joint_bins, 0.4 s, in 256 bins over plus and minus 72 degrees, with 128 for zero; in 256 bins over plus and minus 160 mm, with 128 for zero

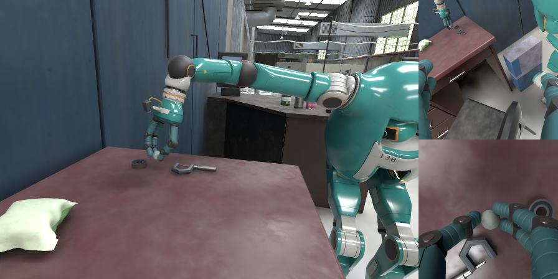R joints -13 99 42 62 -86 73 -84, 434 -759 67, 24 -21 -95, -51 -86 6, 16, tips 0 -17 145, 12 14 146, -12 19 147. L joints 74 52 4 112 -54 92 -149, 408 107 241, -28 -88 -39, -80 44 -42, 126, tips 0 75 145, 12 -74 147, -12 -74 147. Torso joints 303. Camera 1042 -511 297, -95 -17 -28, -18 98 4

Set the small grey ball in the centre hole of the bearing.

129 123 131 114 127 132 114 2 128 128 128 128 128 128 128 128 128 128 128 128 128 128 128 128 255 128 128 128 128 128 128 128 128 128 128
